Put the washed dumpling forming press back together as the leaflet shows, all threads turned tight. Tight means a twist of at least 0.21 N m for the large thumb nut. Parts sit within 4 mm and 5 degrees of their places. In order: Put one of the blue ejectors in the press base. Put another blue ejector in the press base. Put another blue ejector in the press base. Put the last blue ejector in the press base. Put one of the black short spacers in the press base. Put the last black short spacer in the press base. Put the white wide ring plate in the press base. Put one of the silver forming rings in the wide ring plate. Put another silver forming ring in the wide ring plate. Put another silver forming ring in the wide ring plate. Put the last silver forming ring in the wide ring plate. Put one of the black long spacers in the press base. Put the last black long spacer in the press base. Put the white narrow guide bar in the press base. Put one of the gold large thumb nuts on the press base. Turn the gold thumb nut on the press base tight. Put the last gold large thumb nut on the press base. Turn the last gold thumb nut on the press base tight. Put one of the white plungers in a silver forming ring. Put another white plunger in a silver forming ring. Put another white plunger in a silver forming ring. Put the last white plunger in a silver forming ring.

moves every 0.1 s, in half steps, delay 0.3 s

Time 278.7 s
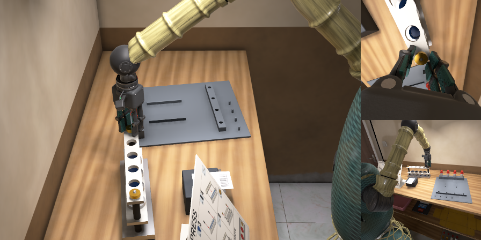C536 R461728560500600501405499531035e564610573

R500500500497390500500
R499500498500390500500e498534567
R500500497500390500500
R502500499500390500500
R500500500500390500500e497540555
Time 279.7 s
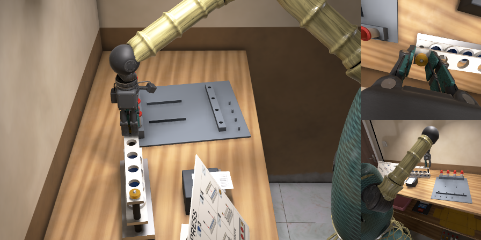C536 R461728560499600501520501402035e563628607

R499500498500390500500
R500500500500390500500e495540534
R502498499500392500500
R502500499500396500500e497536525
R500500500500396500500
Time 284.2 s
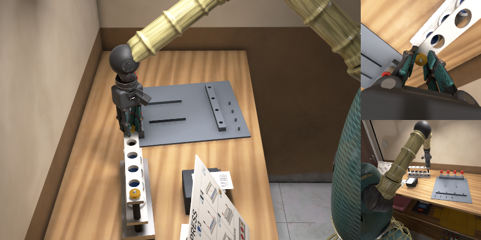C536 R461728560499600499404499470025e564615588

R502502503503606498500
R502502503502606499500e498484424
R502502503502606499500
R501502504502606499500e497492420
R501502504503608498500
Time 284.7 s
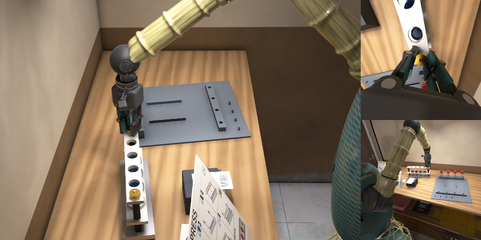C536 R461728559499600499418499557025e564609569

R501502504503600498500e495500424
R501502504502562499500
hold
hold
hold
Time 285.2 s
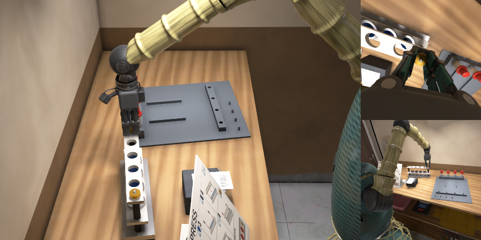C536 R461728559499600500490500600025e564607552

R501502504502486499510
R501502504502466499500
R502502503500432500500
R502498499500404500500e502502569
R502498499500392500500
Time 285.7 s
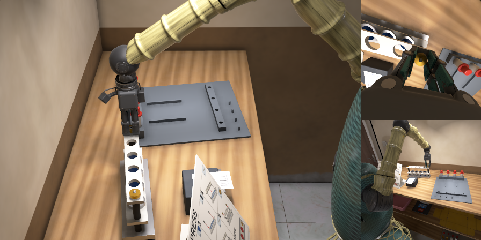C536 R461728560500600500473500596035e563608553

R500500500500390500500
R499500498500390500500e500516580
R499498498500390500500
R500500500500390500500
R500500500500390500500e498528574
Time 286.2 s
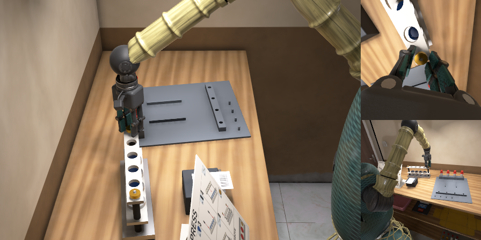C536 R461728560499600501407499537035e564610573

R500500497499390498500
R500500500499390498500
R502500499500390500500e498536564
R500498497498390501500
R500498500500392500500
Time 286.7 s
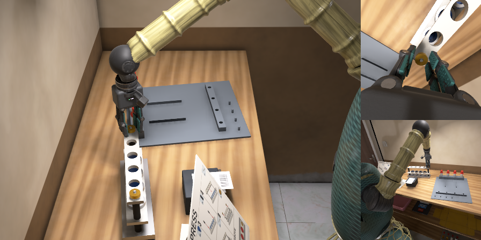C536 R461728560500600501421500438035e563617592

R500500500500390500500e496540551
R500500497500390500500
R500500500500392500500e495544546
R500500500500390500500
R500500500500390500500
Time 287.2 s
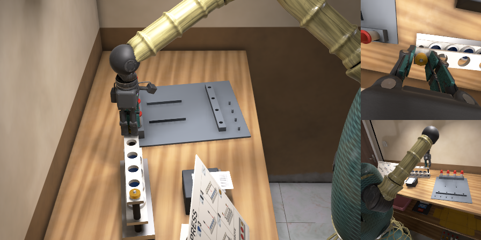C536 R461728560499600500514501401035e563627607

R502500499500390500500e495540534
R502500499500390500500
R500500500500392500500e495540529
R499500498500394500500
R499500498500396500500e496534521
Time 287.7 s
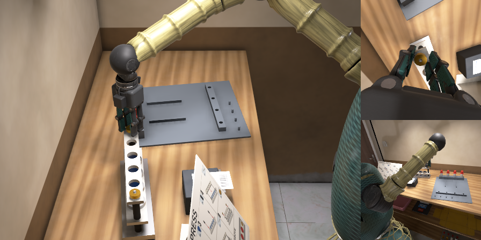C536 R461728560499600500596501472035e562638616

R500500497500394500500
R502500499500394500500e496536521
R500498500500396500500
R500500500500396500500e498530517
R499500498500396500500
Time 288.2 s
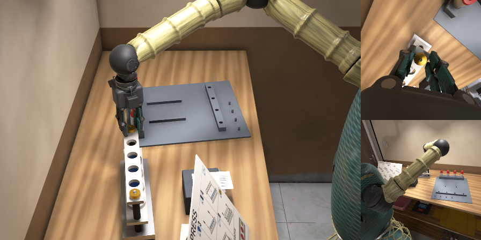C536 R461728560499600500581500558035e560648622

R500500500500396500500e498530514
R500500500498396501500
R501500502500418500500
R502500499500462500500
R500500497500490500500
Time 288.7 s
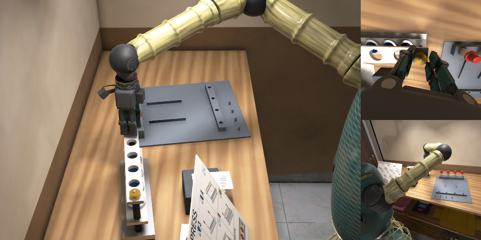C536 R461728560500600500496500600035e560656626

hold
hold
R500498500500506500465e500504503
R500498497500516500500e498504501
R500500500500550500500
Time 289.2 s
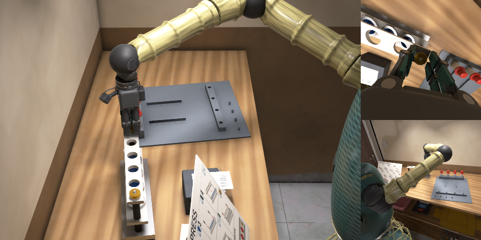C536 R461728560500600500479500598035e559656626

R501500502500586500500e504478492
R501502502500602500500
R501502502502606499500e503472488
R501502502502606499500
R501502502502606499500e504470485
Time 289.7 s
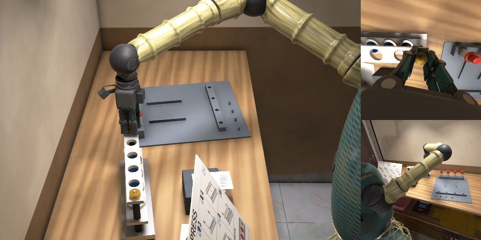C536 R461728560499600500542501591025e560653625

R501502502502606499500
R501502502502606499500e502470479
R501502502500608497500
R501502502500606497500e502468476
R501502502502606499500
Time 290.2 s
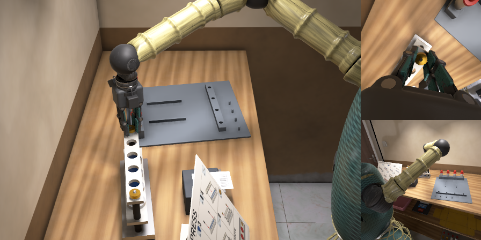C536 R461728560499600500599501513025e561645621

R501502502502606499500e504464472
R501502502502606499500
R501502502502604499500e503464468
R501502502500604497500
R501502502500606497500e502464463
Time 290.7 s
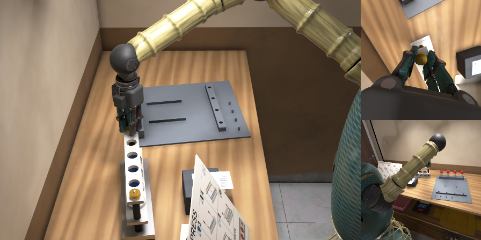C536 R461728560499600500565501424025e562635614

R501502502502606499500
R501502502502606499500e503460455
R501502502502606499500
R501504502502606499500e503464448
R501504502502604499500
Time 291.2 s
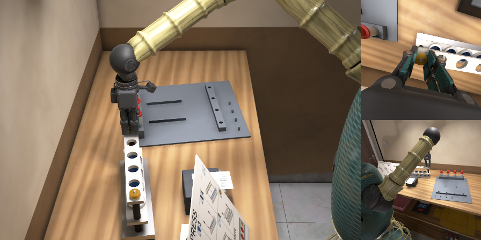C536 R461728560499600499472499404025e563625604

R502504503502606499500e501466442
R502504503502606499500
R502504503500604497500e501470434
R502504503500604497500e499474433
R502504503503606498500e499476428
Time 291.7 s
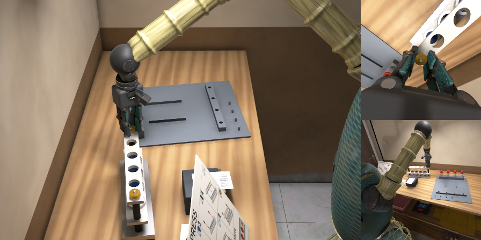C536 R461727560499600499407498462025e564615589

R502504503503606498500
R502504503503606498500
R502504503503604498500e496488422
R502506503502604499500
R501506504502606499500
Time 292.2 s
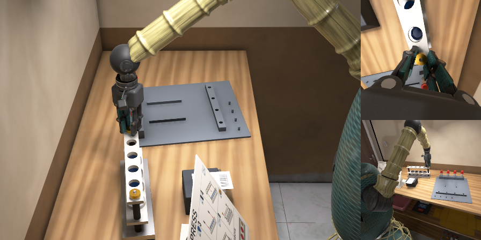C536 R461727559499600499424499565025e564609570

R501506504502598499500e495498424
R501504504503562498500
hold
hold
hold
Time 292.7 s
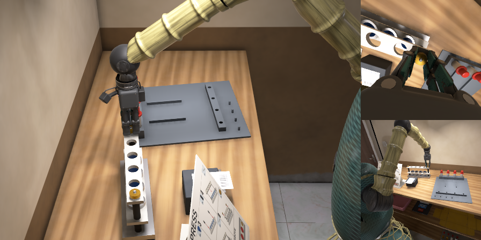C536 R461727559499600500490500600025e564607553

R501504504502484499510
R501504504503466500500
R502504503501434502500e502502549
R502498499500404500500
R500498500500390500500
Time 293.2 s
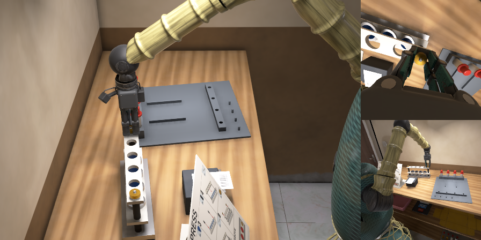C536 R461728560499600500479500598035e564608555

R499500498500388500500e500514580
R500500497500390500500
R500498500500390500500e499522578
R502498499499390498500
R500500500499390498500
